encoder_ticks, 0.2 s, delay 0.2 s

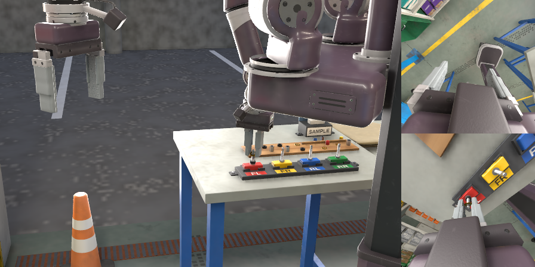R joints 1 57 34 111 1 -22 81, 286 -193 68, 0 -1 -100, -99 -14 0, 19. L joints 43 14 21 106 0 39 -43, 323 433 357, 0 0 -100, 0 -100 0, 94. Torso joints 941. Base. Camera -262 970 562, 50 -80 -33, -85 -53 1
2059,2695,2430,3313,2056,1799,2965,19,2536,2212,2283,3249,2048,2496,1560,94,941,0,0,2048

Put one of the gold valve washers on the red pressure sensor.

2059,2729,2435,3282,2054,1790,2967,0,2537,2212,2283,3249,2048,2496,1560,94,941,0,0,2048
